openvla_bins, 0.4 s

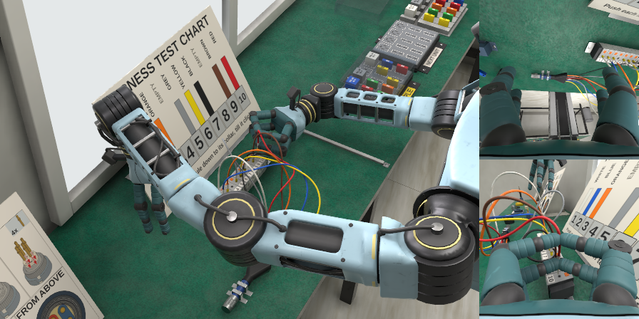R 33 -39 1504, -75 45 -48, -66 -53 53, 0, tips 19 -5 110, 19 7 110, -19 5 108, -19 -5 109. L -129 75 1275, 32 70 64, 33 -71 62, 112, tips 19 66 131, 19 -66 131, -19 -66 131, -19 66 131. Base. Camera 1121, 1 -71 -70

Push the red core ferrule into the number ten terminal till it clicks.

126 132 133 129 125 131 0 128 128 128 128 128 128 128 128 128 128 128 128 128 128 128 128 128 128 255 128 128 128 128 128 128 128 128 128 128 128 128 128 128 128
